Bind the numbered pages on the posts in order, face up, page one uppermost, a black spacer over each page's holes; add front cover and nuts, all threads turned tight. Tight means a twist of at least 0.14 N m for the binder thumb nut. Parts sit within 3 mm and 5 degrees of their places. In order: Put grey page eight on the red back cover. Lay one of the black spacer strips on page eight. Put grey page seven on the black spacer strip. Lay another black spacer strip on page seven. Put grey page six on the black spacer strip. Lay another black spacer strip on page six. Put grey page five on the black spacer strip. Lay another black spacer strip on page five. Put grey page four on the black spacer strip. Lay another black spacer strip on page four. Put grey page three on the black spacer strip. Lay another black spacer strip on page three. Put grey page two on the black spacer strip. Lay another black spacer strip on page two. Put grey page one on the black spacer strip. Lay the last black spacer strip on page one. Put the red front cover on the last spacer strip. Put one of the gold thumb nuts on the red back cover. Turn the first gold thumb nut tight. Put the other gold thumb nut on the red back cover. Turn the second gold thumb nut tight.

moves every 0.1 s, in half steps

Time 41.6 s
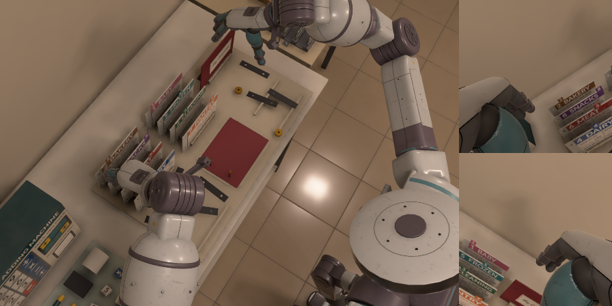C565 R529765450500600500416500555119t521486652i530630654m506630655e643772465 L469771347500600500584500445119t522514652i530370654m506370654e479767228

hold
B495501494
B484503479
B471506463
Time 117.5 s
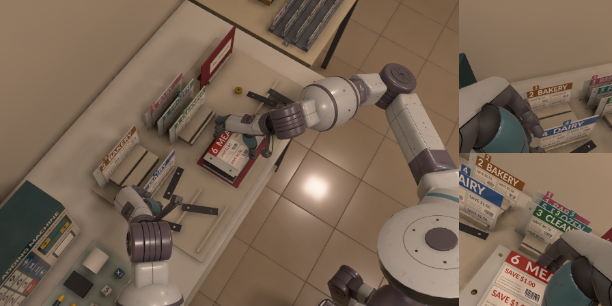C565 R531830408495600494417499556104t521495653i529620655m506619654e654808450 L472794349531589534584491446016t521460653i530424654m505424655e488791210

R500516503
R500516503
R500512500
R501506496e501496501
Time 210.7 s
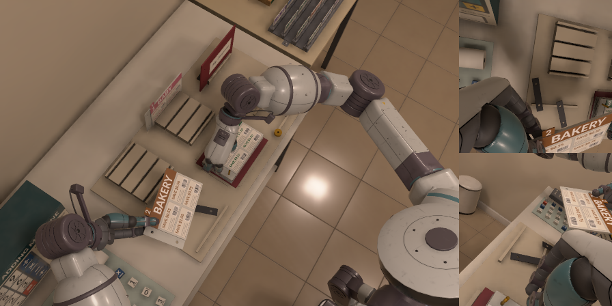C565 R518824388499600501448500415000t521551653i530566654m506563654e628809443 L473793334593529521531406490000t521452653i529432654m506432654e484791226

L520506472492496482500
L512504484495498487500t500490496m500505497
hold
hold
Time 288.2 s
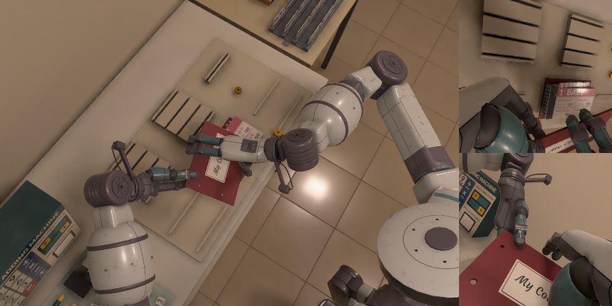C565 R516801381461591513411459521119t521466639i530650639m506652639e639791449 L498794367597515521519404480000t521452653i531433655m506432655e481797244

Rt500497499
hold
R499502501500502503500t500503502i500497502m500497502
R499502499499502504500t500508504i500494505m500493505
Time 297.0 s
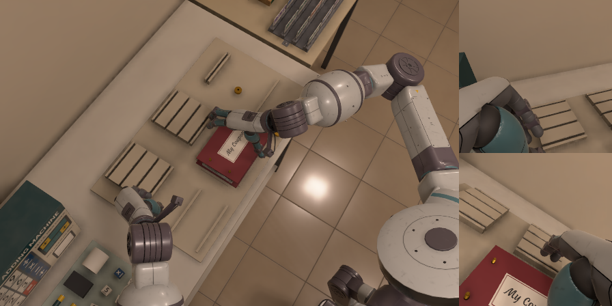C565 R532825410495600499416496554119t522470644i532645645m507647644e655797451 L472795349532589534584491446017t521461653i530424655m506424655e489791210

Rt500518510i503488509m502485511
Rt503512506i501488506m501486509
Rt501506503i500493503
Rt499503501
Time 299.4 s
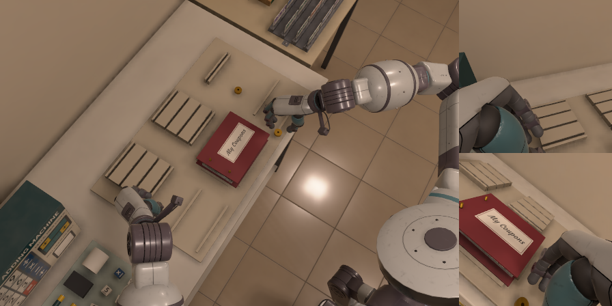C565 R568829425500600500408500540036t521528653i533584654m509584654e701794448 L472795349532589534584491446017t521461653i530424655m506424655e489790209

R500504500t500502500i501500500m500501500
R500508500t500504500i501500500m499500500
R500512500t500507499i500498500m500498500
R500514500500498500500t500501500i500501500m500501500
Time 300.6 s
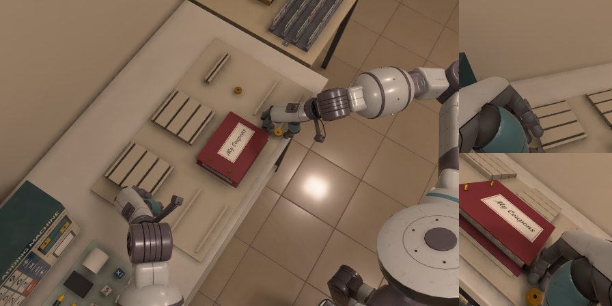C565 R568840425500600500408500539034t521531653i534584654m509585654e703798448 L472795349532589534584491446017t521461653i530424655m506424655e489790209

hold
hold
R500502500t500503500m500499501
R500500500t500506500i500497501m500496501
Rt500506500i500493501m500492501
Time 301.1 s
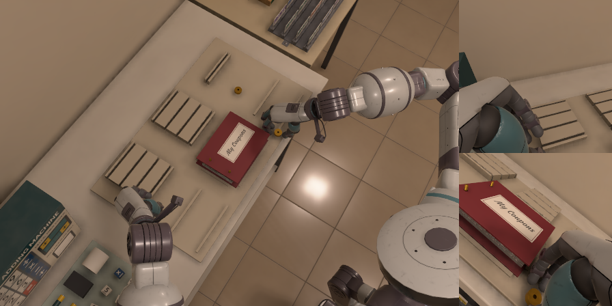C565 R568840425500600500408499539028t522535653i534583655m509584655e703798448 L472795349532589534584491446017t521461653i530424655m506424655e489790209

Rt500505500i500490500m500494500
Rt500505500i500494500m500493499
Rt500505500i500496500m500494499
Rt500503499i499497499m500498499
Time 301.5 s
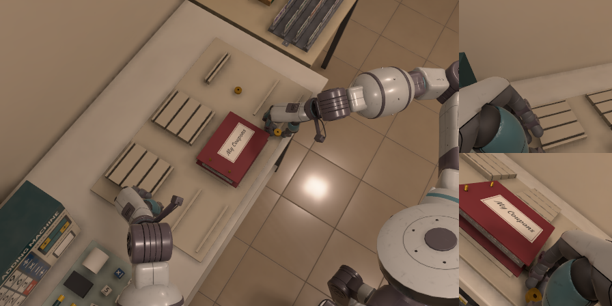C565 R568840425500600501408500539019t521538654i534577655m509577655e703798448 L472795349532589534584491446017t521461653i530424655m506424655e489790209

Rt501506497i499495498m500498498
R501500501t501510497i499493498m500496498
R501494501t501510497i499493498
R500478500t501510498
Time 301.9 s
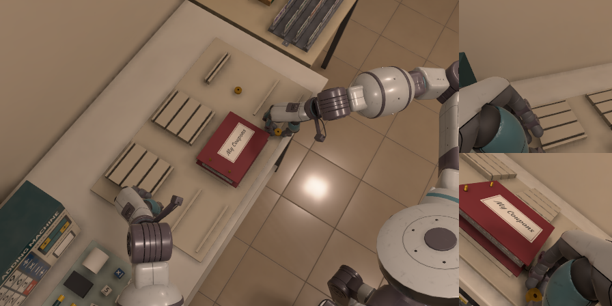C565 R568839425500600500408500539017t521539653i534576655m509577654e703798448 L472795349532589534584491446017t521461653i530424655m506424655e489790209

R499460499i499493498m500495499e494482503
R490442491500492500500e486476506
R481432483500482500500t501511497
R470448473500472500500
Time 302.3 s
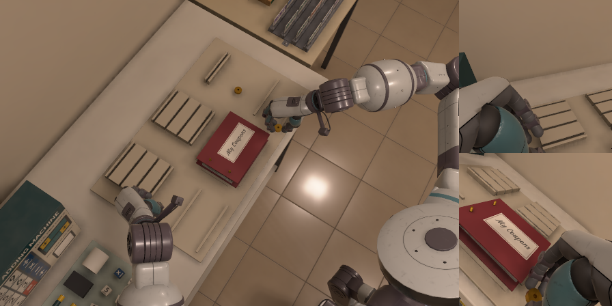C565 R566828423500600500406500533016t521539653i534575655m509576655e699794449 L472795349532589534584491446017t521461653i530424655m506424655e489790209

R464474468500466500500
R460490464499464499500
R463496464499464499500
R463496464499464501500
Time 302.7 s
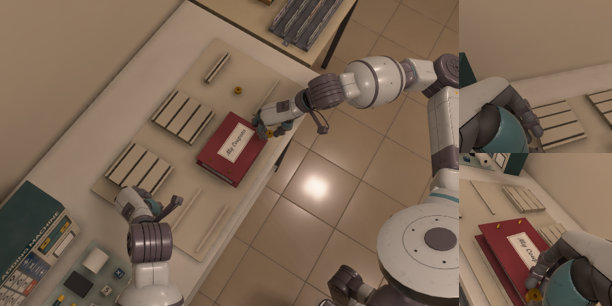C565 R557824415501600500400500504016t521539653i534575655m509576655e690795451 L472795349532589534584491446017t521461653i530424655m506424655e489790209

R461496462499462501500e456502506
R461496465500464500500
R461496465500464500500
R461498462499464501500
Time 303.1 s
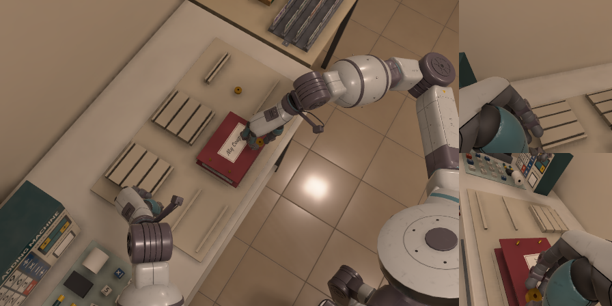C565 R549824407500600501403500477016t521539653i534575655m509576655e679796452 L472795349532589534584491446017t521461653i530424655m506424655e489790209

R460496464499464501500
R461496465500464500500t503511497m499495498
R461496465500464500500e436502499
R463496464500464500500e438502497
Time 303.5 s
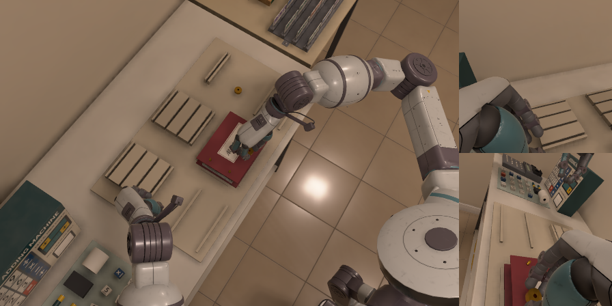C565 R542823400500600500411500454016t522539653i534575655m509576655e666797452 L472795349532589534584491446017t521461653i530424655m506424655e489790209

R463496464499464501500e435504495
R461496462497464500500
R461496465499464499500
R461496465500464500500
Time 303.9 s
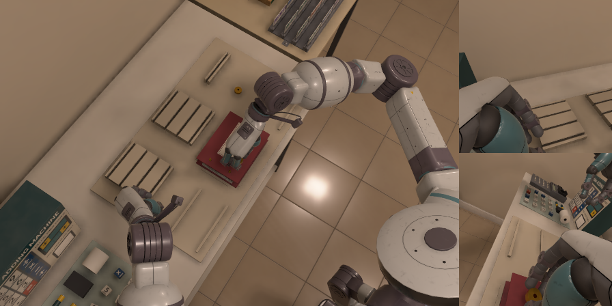C565 R532822392500600500429500430016t522539653i534575655m509576655e651799451 L472795349532589534584491446017t521461653i530424655m506424655e489790209

R466498466500466500500
R473508473500474500500
R482518484500484500500
R493516493
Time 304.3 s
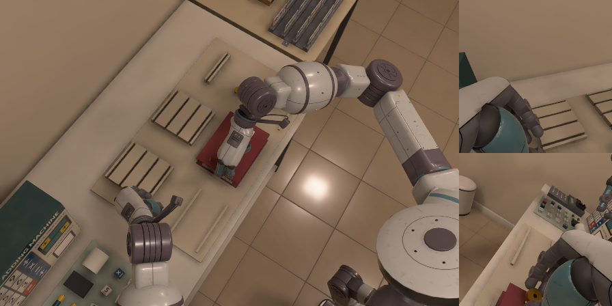C565 R527824387500600500442500419016t522539653i534575655m509576655e639801448 L472795349532589534584491446017t521461653i530424655m506424655e489790209

R499506499500498500500
hold
Rt500510497i498493498m500496498
hold
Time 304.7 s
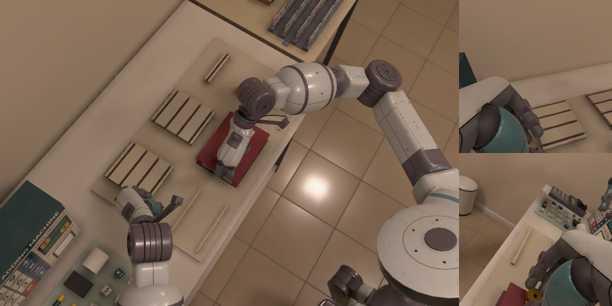C565 R527825387500600500442500418016t522539653i534575655m509576654e639802448 L472795349532589534584491446017t521461653i530424655m506424655e489790209

hold
R499502499
R499506499
R499508499e504498501
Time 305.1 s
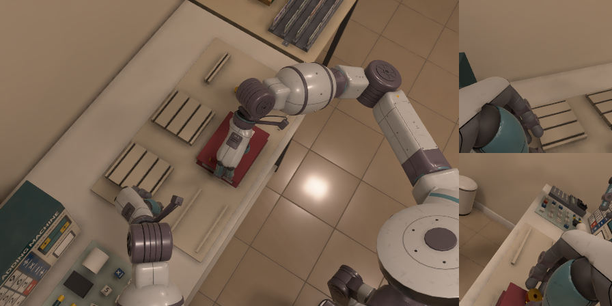C565 R527825387500600500442500418016t521539653i534575655m509576654e639802448 L472795349532589534584491446017t521461653i530424655m506424655e489790209

R500510500
R500508500
R500510500
R500508500
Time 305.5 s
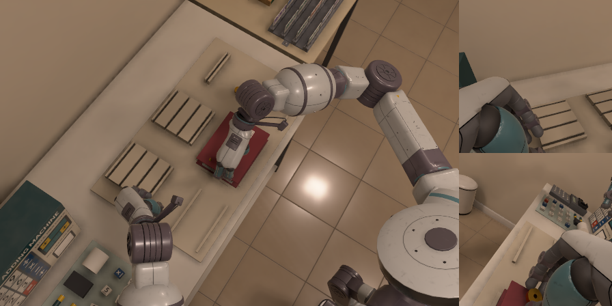C565 R527827387500600500442500418016t521539653i534575655m509576654e639802448 L472795349532589534584491446017t521461653i530424655m506424655e489790209

R500508500
R500504500500502500500
R500502500500512500500
R500502500500526500500
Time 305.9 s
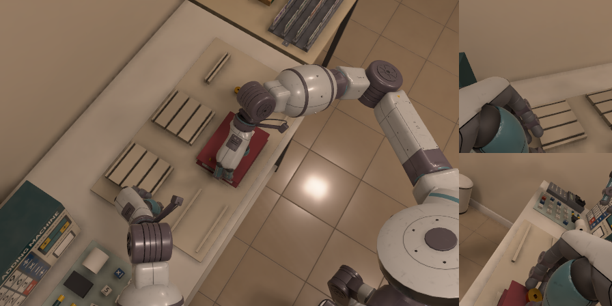C565 R527828386500600500437500422016t521538653i534575655m509576654e640803448 L472795349532589534584491446017t521461653i530424655m506424655e489790209

R501500501501532501500
R501500501501532501500
R499502501500532500500
R499502501500534500500t503511498e519486506
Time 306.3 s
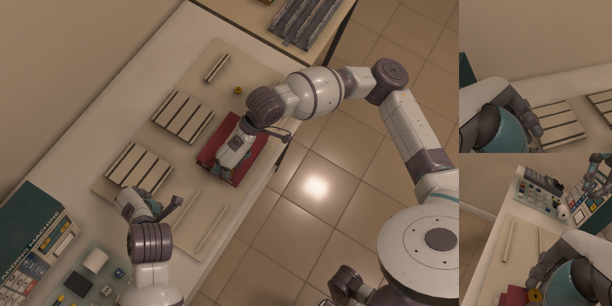C565 R527828386500600500420500439016t521539653i534575655m509576654e644801449 L472795349532589534584491446017t521461653i530424655m506424655e489790209

R500500500500534500500
R500500500500530500500
R500502500500518500500
hold
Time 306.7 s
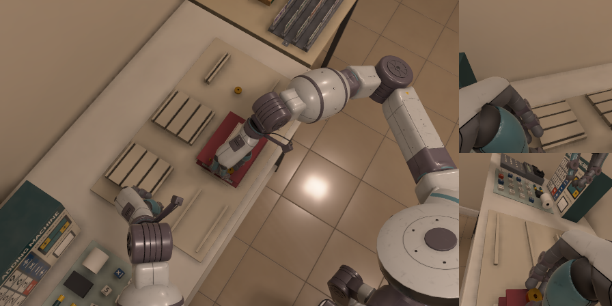C565 R527828386500600500411500454016t521539653i534575655m509576654e647799450 L472795349532589534584491446017t521461653i530424655m506424655e489790209

R501502501501502501500
hold
R499502501500500500500
hold
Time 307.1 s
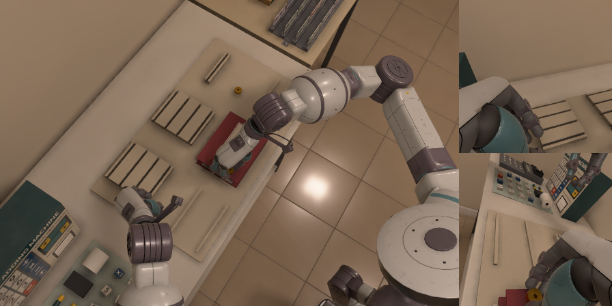C565 R527828386500600500411500455016t521539653i534575655m509576654e647799450 L472795349532589534584491446017t521461653i530424655m506424655e489790209

Rt502508498i499495498m500497499
Rt501503499i500498499m500499499
Rt500499500i500501500m500501500
hold
Ri500501500m500501500
R500500500t500499500i500501500m500501500
Rt500497500i500503500m500503500
Rt500493500i499508500m500507500
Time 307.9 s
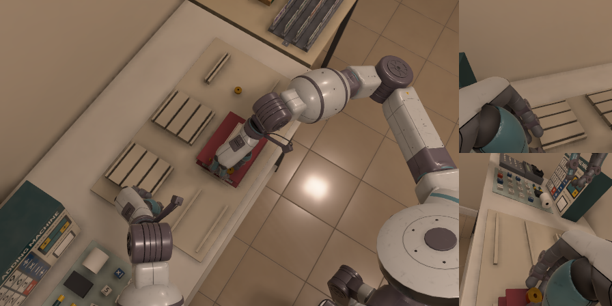C565 R527828387500600500411500455022t521536653i534578655m509579654e647799450 L472795349532589534584491446017t521461653i530424655m506424655e489790209

Rt500493500i500509500m500508500
Ri500506500
hold
Rt501500500
hold
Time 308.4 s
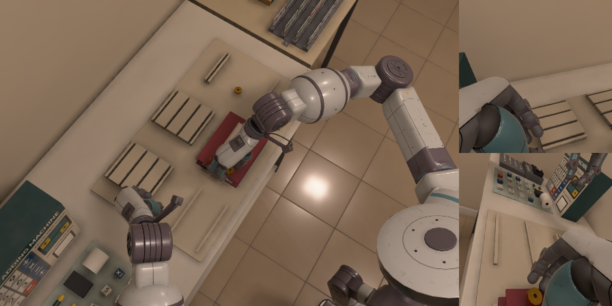C565 R527828387500600500411500455036t522530653i534586655m509586654e647799450 L472795349532589534584491446017t521461653i530424655m506424655e489790209

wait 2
R494502503
R489504506
R489504498
R491504486
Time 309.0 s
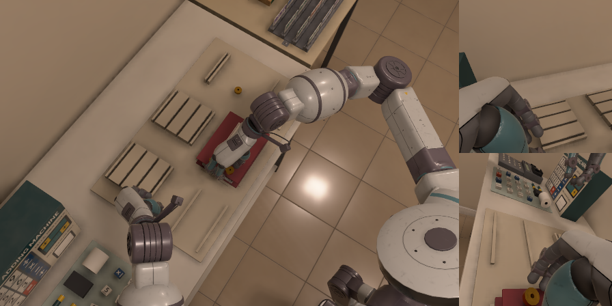C565 R526829387500600500411500455036t522530653i534586655m509586654e646799450 L472795349532589534584491446017t521461653i530424655m506424655e489790209

R495502479
R496500478
R496500478
R492500479t501505499e489494498
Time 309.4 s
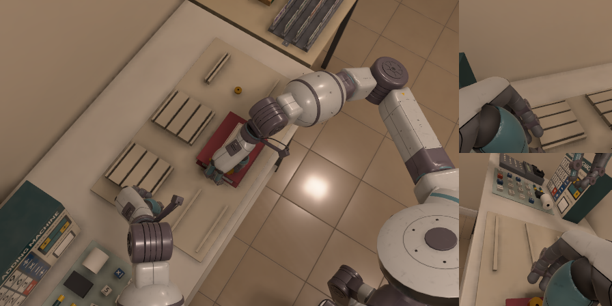C565 R524829383500600500411500455041t521525654i534586655m509586654e643800449 L472795349532589534583491446017t521461653i530424655m506424655e489790209

R489500482t501507499
R485500484t501509499
R481500488t500511498
R479500497t498512498
